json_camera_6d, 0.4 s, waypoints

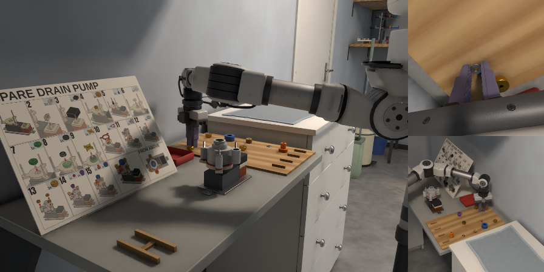R -41 25 1245, -2 97 26, 63 21 -75, 16. Base. Camera 363, 1 -97 -26
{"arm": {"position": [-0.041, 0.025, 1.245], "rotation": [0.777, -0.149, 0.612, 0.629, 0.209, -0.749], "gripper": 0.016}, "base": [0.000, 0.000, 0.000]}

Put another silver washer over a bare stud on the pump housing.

{"arm": {"position": [-0.041, 0.008, 1.239], "rotation": [0.780, -0.149, 0.608, 0.626, 0.210, -0.751], "gripper": 0.008}, "base": [0.000, 0.000, 0.000]}
